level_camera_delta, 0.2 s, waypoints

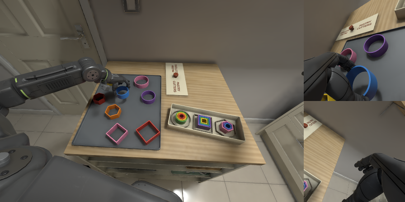R 409 208 223, 0 100 0, 32 0 95, 81, tips 13 -10 103, 18 89 104, 3 90 105, -11 90 102, -24 88 86. L -152 450 435, 0 100 0, -71 0 -71, 59, tips 13 -4 104, 20 -76 105, 5 -76 105, -9 -34 50, -18 -33 46. Base. Head 18 51. Camera 529, 0 77 63, 100 0 0

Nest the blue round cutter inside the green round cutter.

R500500500500500500500 L561488474500513500485t501485500i499507500m500506500r500500499l500500499 B500500500
